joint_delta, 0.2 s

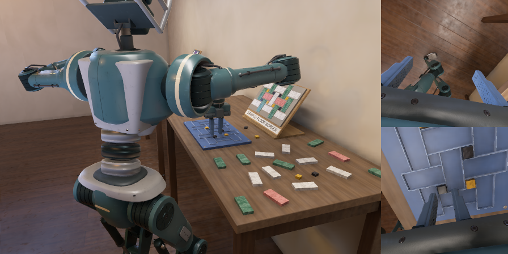R joints 96 41 -109 119 -94 75 32, 376 -139 44, 0 0 -100, 72 -70 0, 27. L joints 133 100 -119 127 -87 105 -90, 293 412 151, 0 0 -100, 86 -50 0, 110. Torso joints 399. Base. Camera -614 -585 485, 81 47 -36, 49 -87 -3

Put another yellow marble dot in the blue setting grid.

R526582479554497502444500 L500501500501499500500500 B500500500
